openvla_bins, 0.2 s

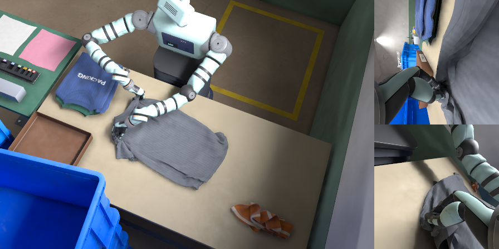R -267 -151 2144, -4 47 88, 93 35 -14, 0, tips 13 30 105, 18 42 105, 5 43 106. L -368 65 2024, -25 85 46, 93 35 -14, 0, tips 13 -31 105, 19 -43 106, 2 -45 105. Base. Camera 2671, 5 -47 -88

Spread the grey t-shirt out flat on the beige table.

128 128 128 128 128 128 0 128 125 130 128 131 130 128 130 129 128 128 128 128 128 128 0 128 130 130 129 126 129 127 127 128 128 128 128
